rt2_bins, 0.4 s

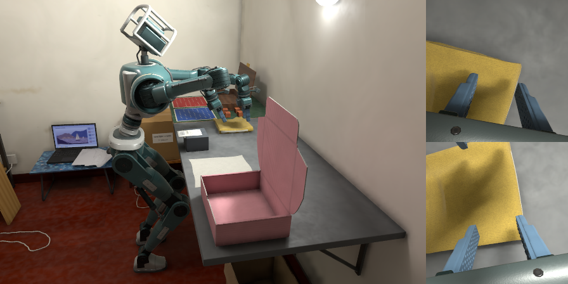R 423 -16 81, 44 1 -90, 2 -100 0, 51. L 555 -22 79, 15 0 -99, 2 -100 0, 52. Base. Camera 65 -1647 666, 17 90 -40, 98 -18 0

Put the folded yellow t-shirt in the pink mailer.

0 130 114 119 129 126 128 136 128 113 120 128 126 128 136 128 128 128
